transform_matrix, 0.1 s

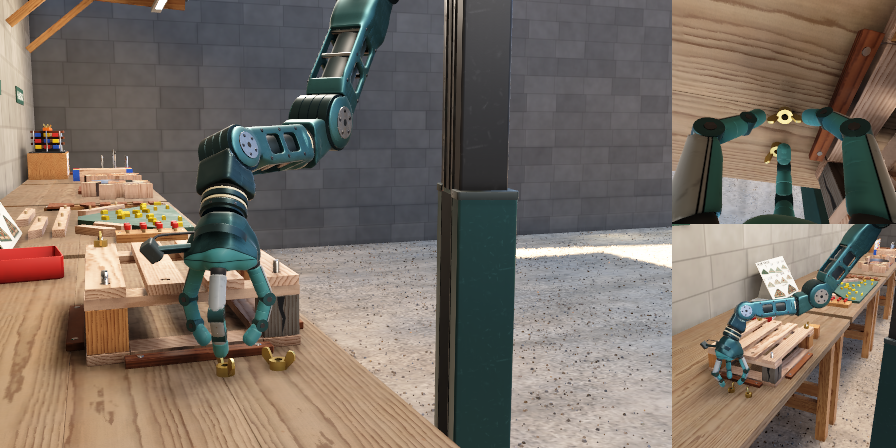R 300 486 49, 0 0 -100, -1 -100 0, 50, tips 0 -33 152, 29 17 152, -28 16 153. Base. Camera 173 1365 306, -2 -99 -13, -100 2 0
matrix: 1.000 -0.015 0.000 0.300 -0.015 -1.000 0.003 0.486 0.000 -0.003 -1.000 0.049; gripper: 0.050; thumb: 0.000 -0.033 0.152; index: 0.029 0.017 0.152; middle: -0.028 0.016 0.153
base: 0.000 0.000 0.000

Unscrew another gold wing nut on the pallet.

matrix: 0.999 -0.033 -0.001 0.301 -0.033 -0.999 0.004 0.475 -0.001 -0.004 -1.000 0.101; gripper: 0.059; thumb: 0.000 -0.038 0.153; index: 0.033 0.019 0.153; middle: -0.033 0.019 0.153
